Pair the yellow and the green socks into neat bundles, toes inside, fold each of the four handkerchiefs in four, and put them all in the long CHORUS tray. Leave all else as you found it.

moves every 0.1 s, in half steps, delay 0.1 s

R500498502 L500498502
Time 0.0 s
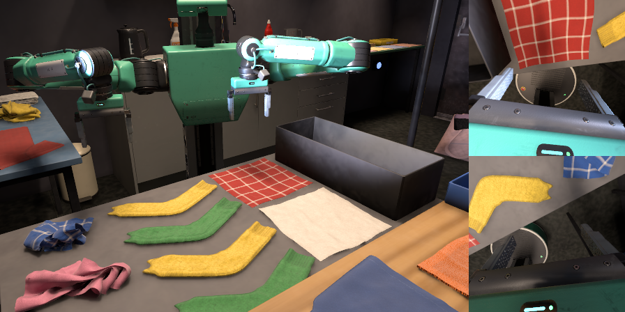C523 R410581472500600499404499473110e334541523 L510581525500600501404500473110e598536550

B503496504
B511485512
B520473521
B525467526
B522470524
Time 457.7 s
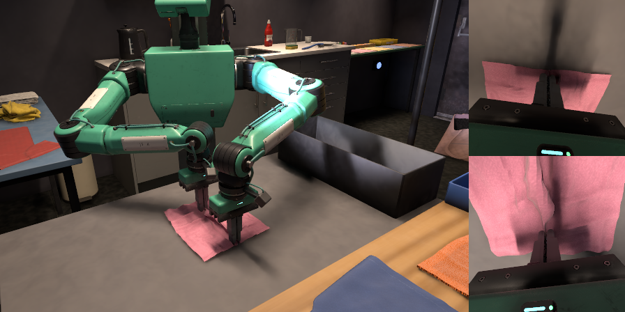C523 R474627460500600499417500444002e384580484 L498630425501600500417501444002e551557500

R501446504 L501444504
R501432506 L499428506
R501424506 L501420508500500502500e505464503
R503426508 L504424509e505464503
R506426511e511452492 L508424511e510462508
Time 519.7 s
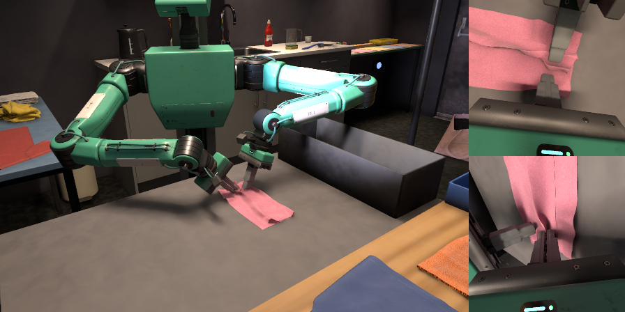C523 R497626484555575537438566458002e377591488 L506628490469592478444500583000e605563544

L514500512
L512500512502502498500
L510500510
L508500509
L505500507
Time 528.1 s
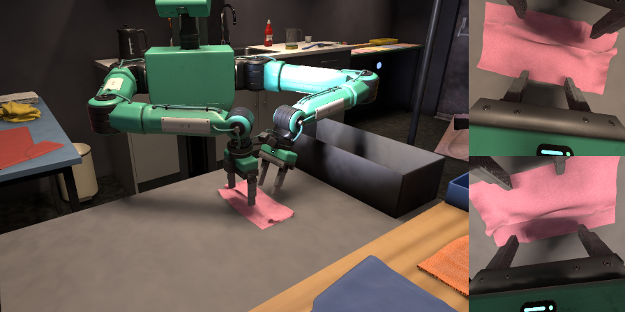C523 R502620465501600502551501414100e411563483 L521623478470593480444500583060e607561549

R507508505500494498500
L498500502
hold
hold
hold
hold
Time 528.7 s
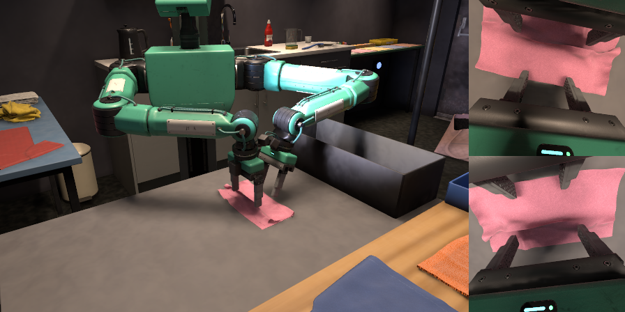C523 R505621465502600501556500417100e413564483 L521624477471594480444500583060e607561548

R496504503498502500500 L496502501
R494508501498506500500 L496506499502500498500
R494512501498508502500 L496508499
R494514499498508502500 L496508499
R496512501498506502500 L496508499
R496508501 L496506499
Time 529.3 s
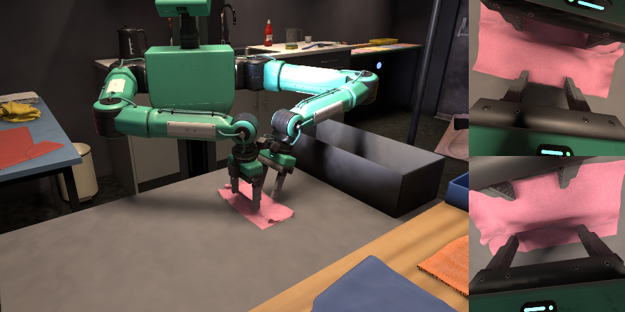C523 R504624465500600500552500415100e413566483 L520626477472594481444500583060e606561547

R498502500500502500500 L496502501
hold
hold
R498498502
hold
R498504502 L498502500
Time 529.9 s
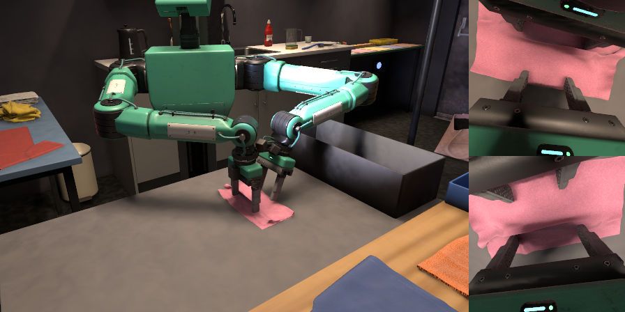C523 R504625465500600500550500414100e413566483 L520627477472594481444500583060e606562546

R498508500 L496506501
R498508500 L496506499
R498506502 L496506499
R498504502
R498502502
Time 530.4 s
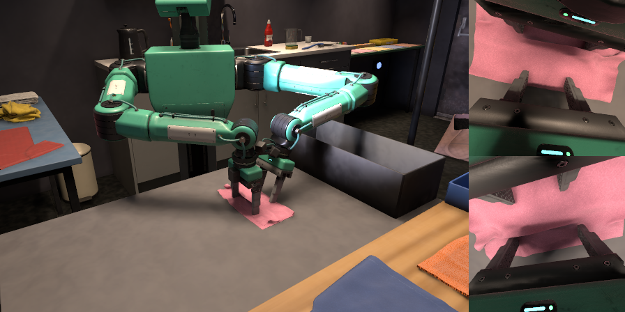C523 R504627465500600500550500414100e413567483 L519629476472594481444500583060e605562546

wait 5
R496502501
R494500501
R494500499500498500500
R491500495500496500500
R489500496502494500500
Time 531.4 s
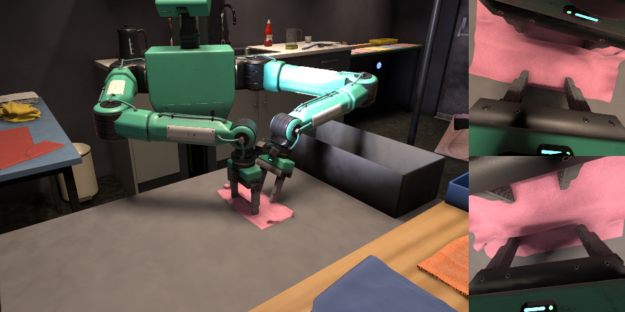C523 R503627465500600499552499414100e412567483 L519629476471594481444500583060e605562546

R489500496502494500500
R491500495500494500500
R491500495500496500500
R491500495500496500500
R491500497
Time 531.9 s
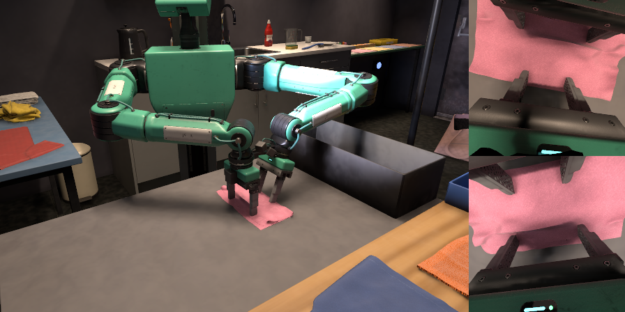C523 R502627463500600500555500417100e411568483 L519629476471594481444500583060e605562546

hold
hold
hold
R496486499502500500500 L499488504503502493500
R495474497504500499500 L501476506506502489500
R496476499 L501478504
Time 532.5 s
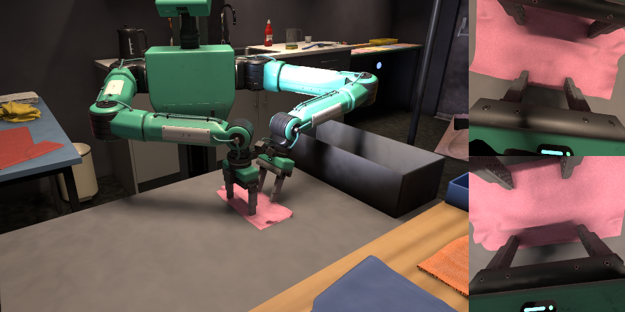C523 R501626463501600501556500417100e410567483 L520627477474595483445500583060e605562545

R496488501
R498496502
hold
R498498502500500500460 L498498500502500498500
R496498501502500498500 L498496502503500495500
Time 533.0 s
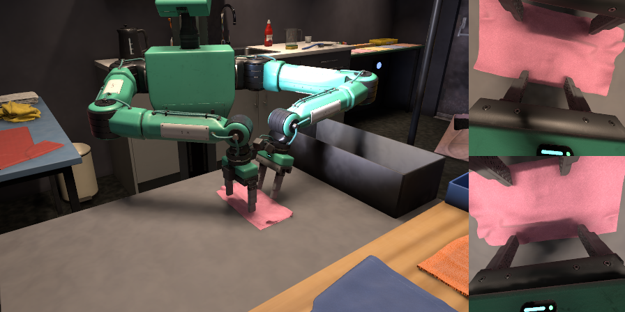C523 R501624463501600502556501417100e410566483 L520626477476596484445500583060e605560544

R494500499502502498500 L498496502506500491500
R492500499501502496500 L499498504510500486500
R492498499501504496500 L499498504513500481500
R491498497503504495500 L501498506513502481500
R493500497503502495500 L501496504511502482500
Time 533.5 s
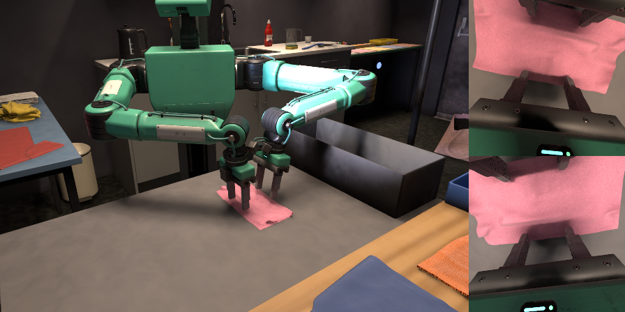C523 R499624462503600503554501416060e407567482 L520625477487599492445500583060e601559539

R496500499501500496500 L501498504508500486500
R496498501 L500498502506500491500
R496498503500502498500 L500498502
hold
hold
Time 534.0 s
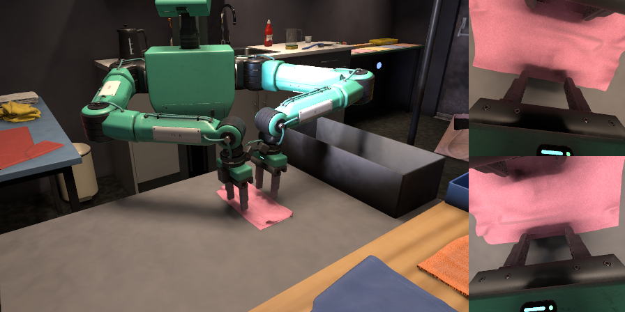C523 R499624462506600504553500415060e405568482 L521625478495600497446500584060e598557533

hold
R498502500 L498502502
R496512501500498500500 L499512504
R496518501 L499520504
R498520500 L498522500
R500516502 L498518500
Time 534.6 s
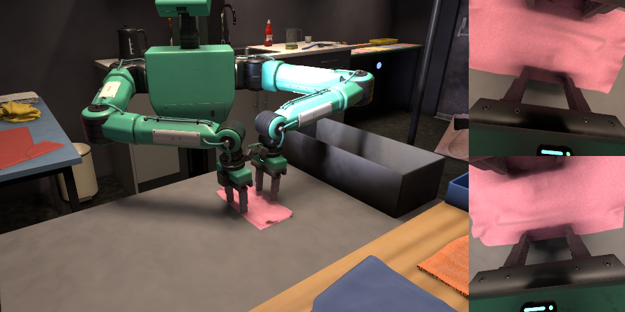C523 R498627462506600504554500416060e405569482 L521628478495600498446500584060e598558533

R498514502 L498514500
L498514502
R498510502 L498512502
L498508502
R498508502
hold
L498506502
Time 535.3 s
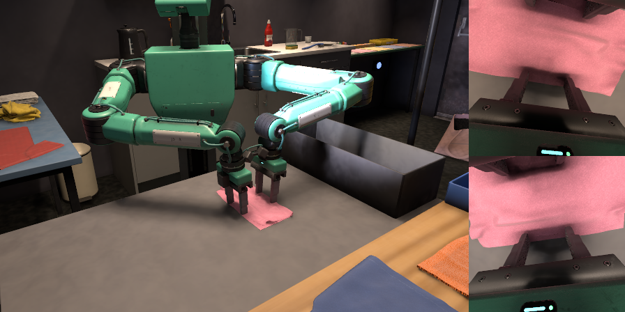C523 R498627462506600503554499416060e405570482 L521629478495600497446500584060e597559533

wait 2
R498506502500500502490 L498506502500500500490
R498506502500500502490 L498506502500500500490
R498506502502500500490 L498506502500500498490
R498506502502500500490 L498506502500500498490
R498504502502500500490 L500504502500500500490
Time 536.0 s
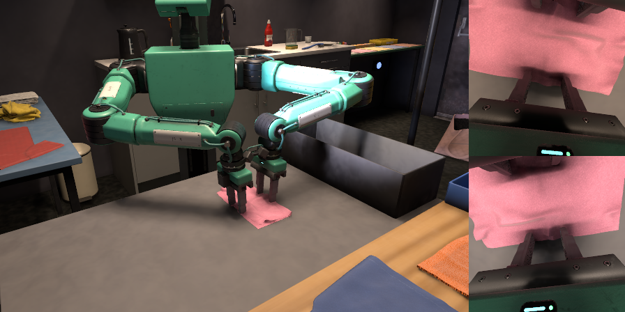C523 R499627461506600503554500416044e405570482 L521629478496600497445500584050e597559533

R498506502502500500490
R498506502502500500490 L498506502
R498506502500500500490 L498506502500500500490
R498506502500500502490 L498506500500500500490
R496506503500500502490 L500504500500500500490
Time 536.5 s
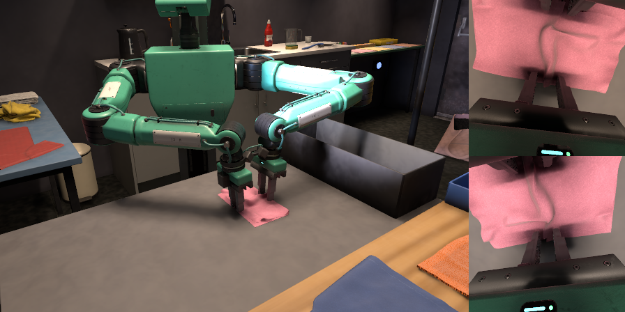C523 R499627461506600503554499416021e405570482 L521629478496600497445500584030e597559533

R498506502502500500493 L500506500500500498490
R498506502502500500494 L498506502500500498490
L498506502500500500490
L498504502500500500494
L498506502500500500494
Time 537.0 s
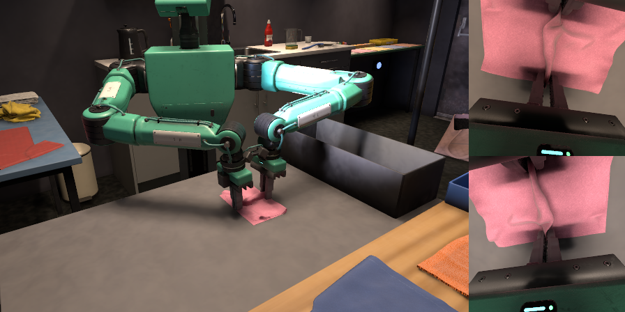C523 R499627462506600504554500416004e405570483 L521629478496600497445500584011e597559533

L498506502
hold
hold
L498504502
hold
L498506502
hold
hold
hold
hold
hold
hold
hold
hold
hold
L498504502
hold
L498506502
hold
hold
hold
hold
hold
hold
hold
hold
hold
L498504502
hold
L498506502
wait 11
L498504502
hold
hold
R496494503 L498490502
R496476503498498500500 L498472502
R498452500498498500500 L498448502
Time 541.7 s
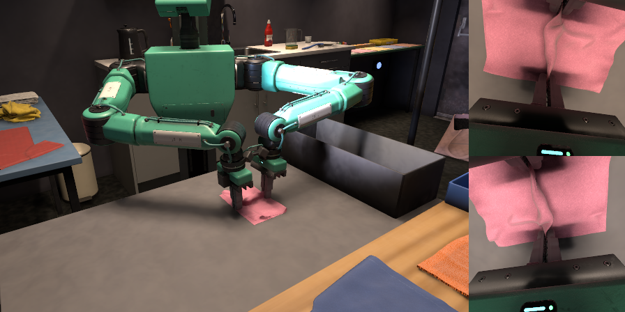C523 R499627462506600504554500416004e405570482 L521628478496600497445500584003e597559533

R498436502498498502500 L496432503498498500500
R500430502 L498426502
R501430504 L501428504500502500500
R501432508500502500500 L503430506e503468506
R504430511500504500500 L504432511502504500500
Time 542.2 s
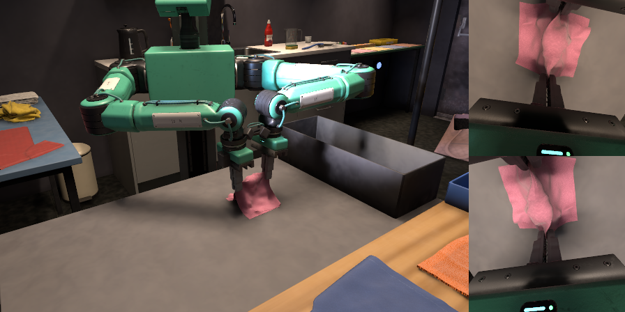C523 R499611462505600503555500416004e406563482 L521612478495600497446500584003e598554534

R505430517500506502500e512460500 L508430513500506500500
R507432519e513458502 L511432516500506500500e504486509
R508434525500506500500 L514434520500508500500e507478515
R511438528500510500500 L514438524502510500500e507474517
R512440534500512500500 L517440527500510500500
